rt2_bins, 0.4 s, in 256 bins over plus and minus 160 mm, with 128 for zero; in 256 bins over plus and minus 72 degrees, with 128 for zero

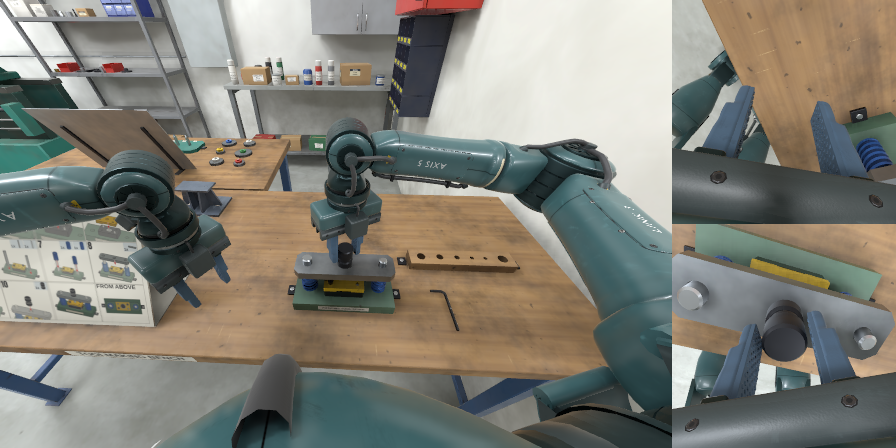R 394 -99 146, 0 0 -100, 23 -97 0, 38. L 376 150 133, 0 0 -100, 69 -73 0, 47. Base. Head -13 41. Camera 111 -18 475, 73 -16 -66, -22 -98 0

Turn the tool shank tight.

0 128 128 128 128 128 210 209 128 128 128 128 128 128 145 128 128 128 128 128
